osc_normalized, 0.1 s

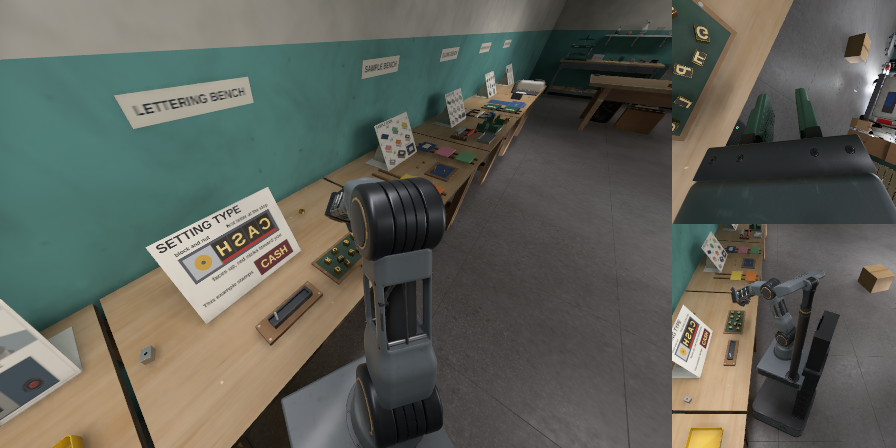R 476 -223 231, 8 -74 -67, -25 -66 70, 29. Base. Camera 16 131 732, 68 -31 -66, -42 -91 0

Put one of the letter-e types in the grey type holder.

[0.018, 0.033, -0.053, 0.042, -0.077, -0.077, 0.38, 0.000, 0.000, 0.000]
